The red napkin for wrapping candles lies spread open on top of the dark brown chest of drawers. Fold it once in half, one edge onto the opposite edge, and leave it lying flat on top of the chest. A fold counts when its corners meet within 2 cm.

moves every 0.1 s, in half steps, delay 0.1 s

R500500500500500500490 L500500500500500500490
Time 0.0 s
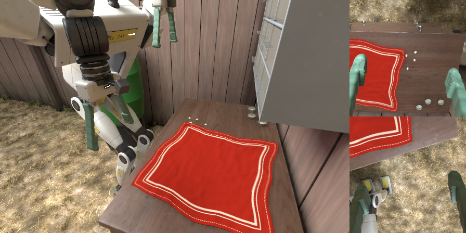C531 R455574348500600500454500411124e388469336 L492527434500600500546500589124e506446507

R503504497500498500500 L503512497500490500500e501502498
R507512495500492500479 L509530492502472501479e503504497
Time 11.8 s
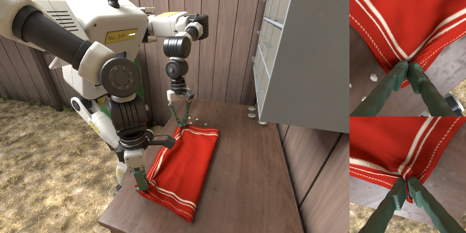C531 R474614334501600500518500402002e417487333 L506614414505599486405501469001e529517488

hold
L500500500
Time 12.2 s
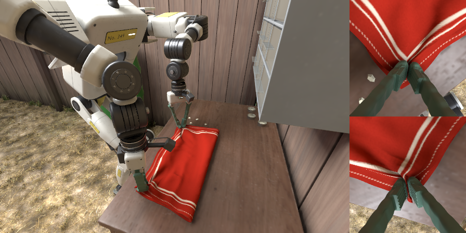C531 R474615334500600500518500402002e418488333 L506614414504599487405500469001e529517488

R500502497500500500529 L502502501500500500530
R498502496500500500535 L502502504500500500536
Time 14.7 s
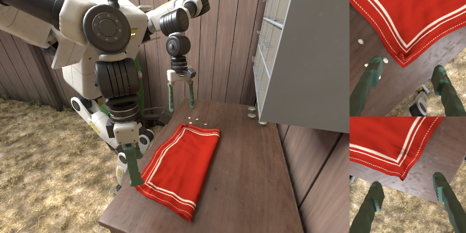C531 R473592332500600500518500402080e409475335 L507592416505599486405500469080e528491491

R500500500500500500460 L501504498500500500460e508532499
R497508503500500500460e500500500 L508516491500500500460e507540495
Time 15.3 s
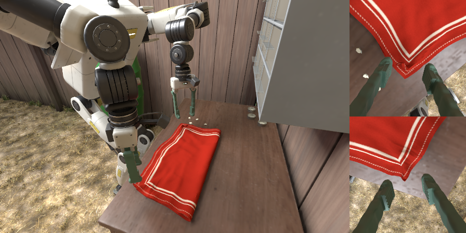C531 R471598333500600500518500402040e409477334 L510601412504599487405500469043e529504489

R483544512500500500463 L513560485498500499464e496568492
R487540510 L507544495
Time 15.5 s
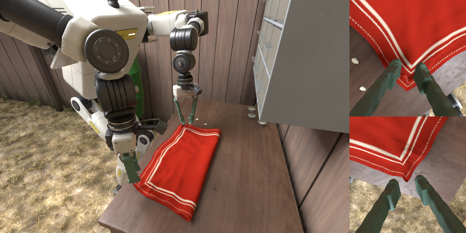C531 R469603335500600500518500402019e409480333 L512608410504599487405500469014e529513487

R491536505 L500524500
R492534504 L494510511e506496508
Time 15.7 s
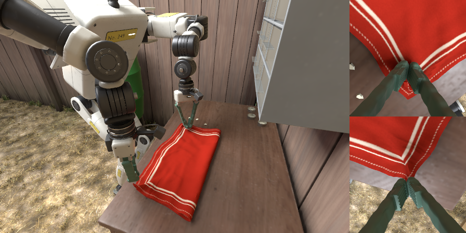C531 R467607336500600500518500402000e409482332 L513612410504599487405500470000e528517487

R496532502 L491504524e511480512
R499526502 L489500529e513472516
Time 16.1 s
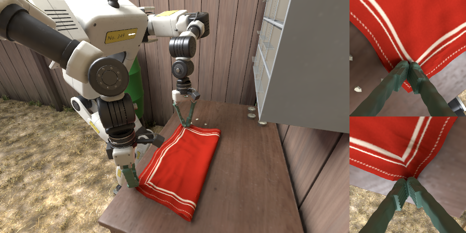C531 R466614336500600500518500402000e411486331 L511613415504599486405500470000e530514489

R508502496 L490498528
R508488496 L491486524e510480513
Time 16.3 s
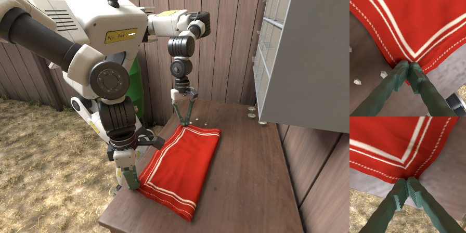C531 R467615336500600500518500402000e411487331 L510613417505599486405500470000e532514491

R504474498500500500540 L492472516500500500540e504456508
R507446495500500500540 L492448504502500501540e493434496
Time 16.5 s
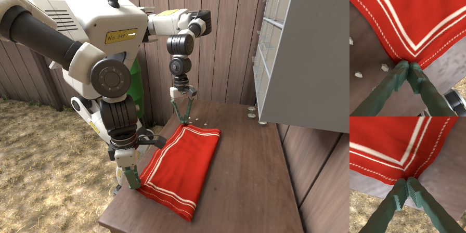C531 R468613335500600500518500402000e412486331 L509611420504599486405500469000e533512493

R513420490500500500540 L491426490502500501540e484418492
R519414487500500500540 L493420484502500501540e481432492
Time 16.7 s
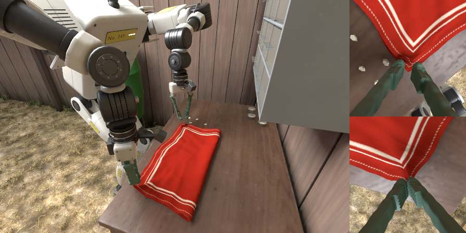C531 R469606334500600500518500402005e410484332 L508604420504599486405500469018e533505493

R520422488500500500540 L495428481500500500540e484450494
R514454493502500501540 L499458486500500500540
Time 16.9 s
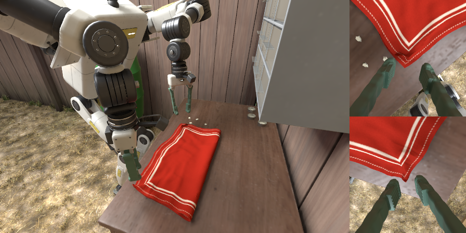C531 R471596333501600500518500402031e409478334 L507595418504599486405500469047e531497492

R505484497502500501540 L499486494
R503500497499500502527
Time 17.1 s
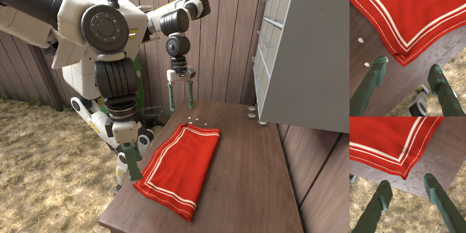C531 R472592333500600500518500402060e408476335 L507592417504599486405500469076e529494492

R500502500
R499500502500500500500
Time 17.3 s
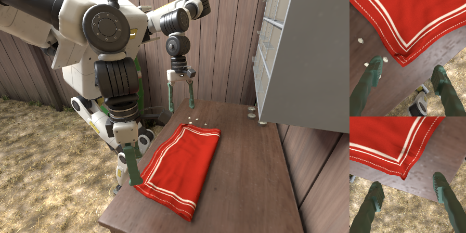C531 R472592332500600500518500402080e409475335 L507592417504599486405500469080e529494492

hold
R508504499500504500481
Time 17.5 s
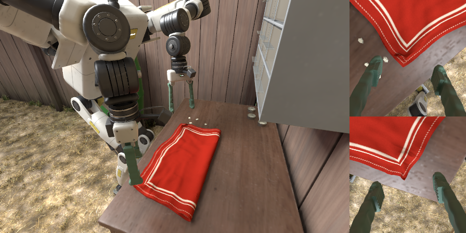C531 R472592332500600500518500402080e409475335 L507592417504599486405500469080e529494492

R528512497500514500500
R549524497500524500462
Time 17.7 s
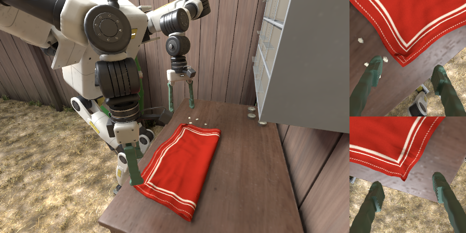C531 R474593332500600500516500401075e409476335 L507592417504599486405500469080e529494492

R570538493500530500500e566536505
R580550491500534500476e574562502
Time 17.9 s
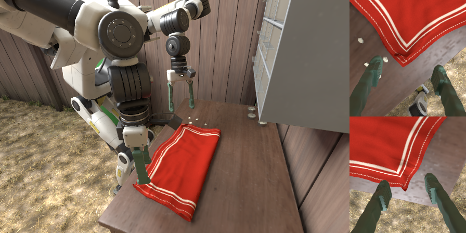C531 R480596332500600500505500400048e415477336 L507592417504599486405500469080e529494492

R579558490500534500500e571576502
R567560491498532499500e562568507
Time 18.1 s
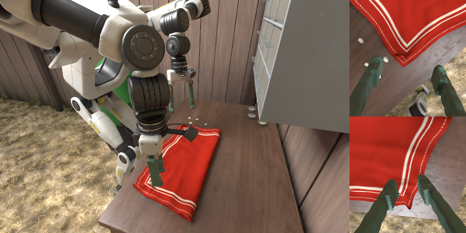C531 R489602331499600500492500400031e424484336 L507592417504599486405500469080e529493492

R546556494498530499500e543552507
R528544497498522499500
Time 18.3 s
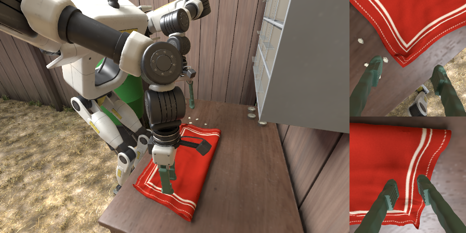C531 R496609330499600500480500402031e431492337 L507592417504599486405500469080e529494492

R513530497
R505518497
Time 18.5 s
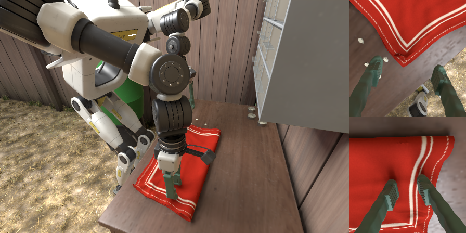C531 R498613330499600500473500404031e435496338 L507592417504599486405500469080e529494492

R504508498
R507502498
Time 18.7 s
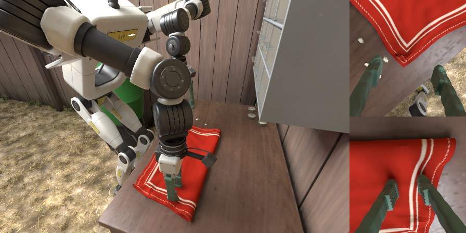C531 R499614330499600500473500404031e436498338 L507592417504599486405500469080e529494492

R509500495
R511500493
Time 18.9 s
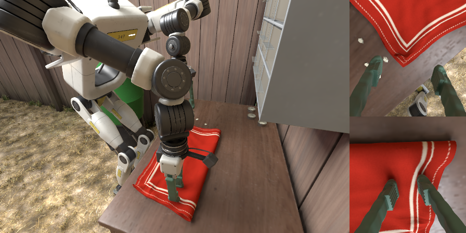C531 R500615329500600500474500404031e437498339 L507592417504599486405500469080e529494492

R509500495
R505500497
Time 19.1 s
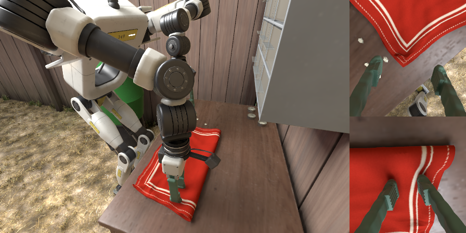C531 R501615329500600500474500404031e438498339 L507592417504599486405500469080e529494492

hold
hold
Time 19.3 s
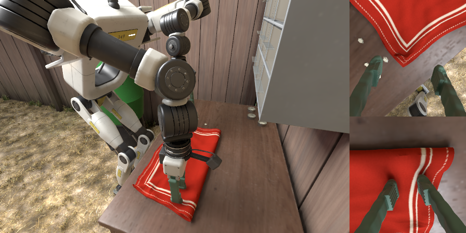C531 R501615328500600500474500404031e438499340 L507592417504599486405500469080e529494492

R500502500
R503504500
R507504498
R509504495e506514499
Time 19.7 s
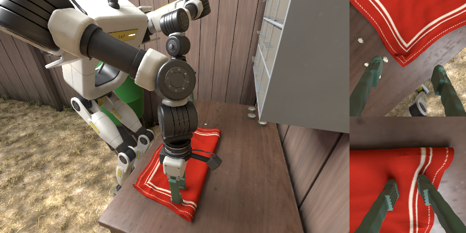C531 R501615328500600500474500404031e439499340 L507592417504599486405500469080e529494492

R511504493e505520497
R511504493e501518498
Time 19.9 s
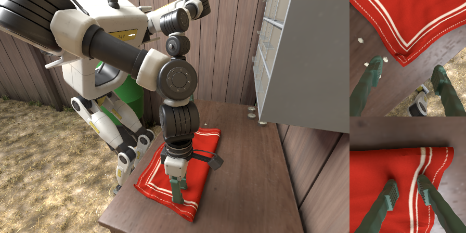C531 R502615328500600500474500404031e439500340 L507592417504599486405500469080e529494492

Le498500499
R500504500500500500500
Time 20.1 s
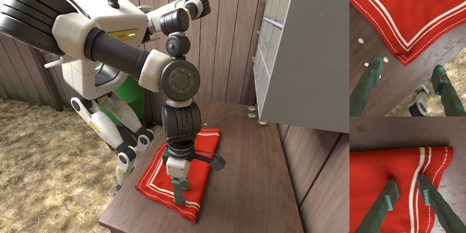C531 R504615327500600500474500404031e440502340 L507592417504599486405500469080e529494492

hold
R498506499
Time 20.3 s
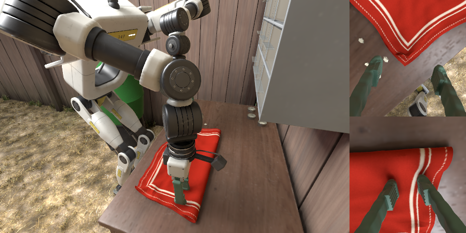C531 R504615327500600500474500404031e440501340 L507591417505599486405500469080e529493492

hold
R498502499
R497490500
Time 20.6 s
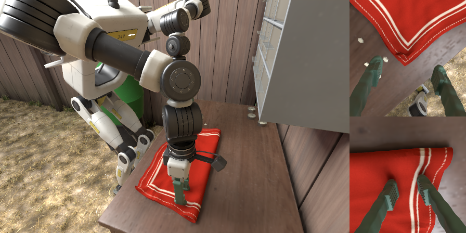C531 R504615327500600500474500404031e440501340 L507592417504599486405500469080e529494492

R492474501500496500494
R475454505500484500500e466470485
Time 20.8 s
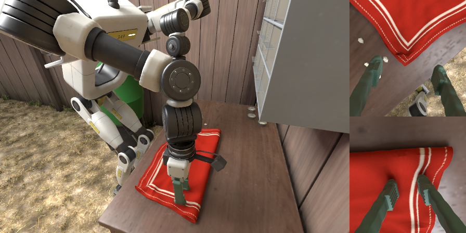C531 R504614327500600500474500404031e440501340 L507592417504599486405500469080e529494492

R451446509500472500500
R429456511500466500500
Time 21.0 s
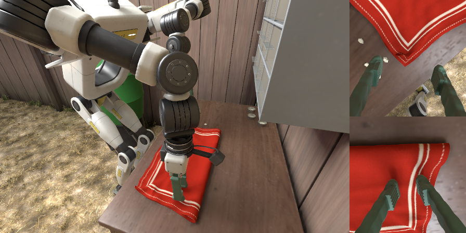C531 R501610328500600500479500402025e436498338 L507592417504599486405500469080e529493492

R412476515502464501500
R409494518502464501500
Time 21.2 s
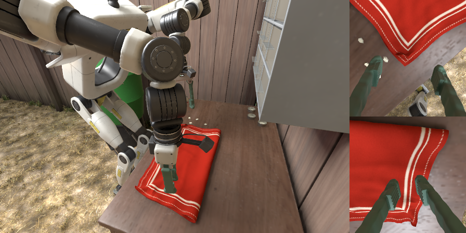C531 R494604329500600499492499400025e428493335 L507592417504599486405500469080e529493492

R415510518502464501500
R433524518502466501500
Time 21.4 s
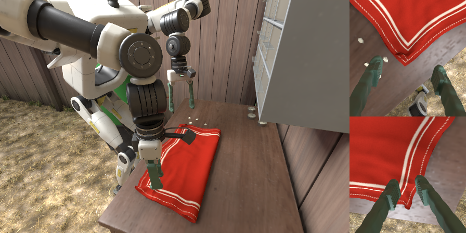C531 R484603331500600500506500400025e419491332 L507592417504599486405500469080e529493492

R453534516500470500500
R475538508500482500500
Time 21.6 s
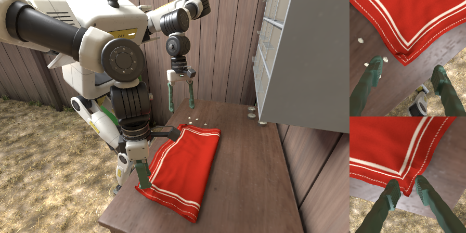C531 R476606333500600500519500402025e412491330 L507592417504599486405500469080e529493492

R489536501
R498530499
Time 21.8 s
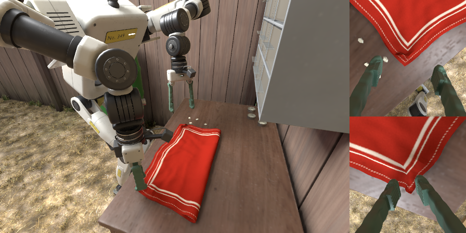C531 R472610334501600500527500404025e410492329 L507592417504599486405500469080e529493492

R500520500500500500489
hold
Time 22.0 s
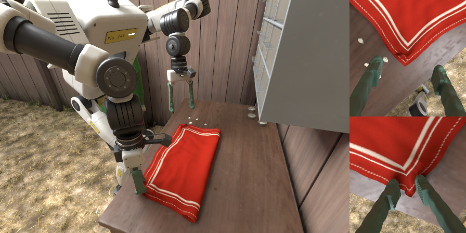C531 R472614334500600500527500404025e411494329 L507592417504599486405500469080e529493492

R500502503500500500475
hold
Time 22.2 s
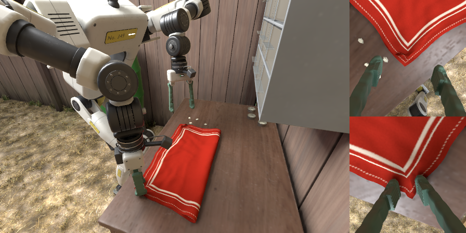C531 R472615334500600500527500404024e411495329 L507592417504599486405500469080e529493492

R500502503
hold
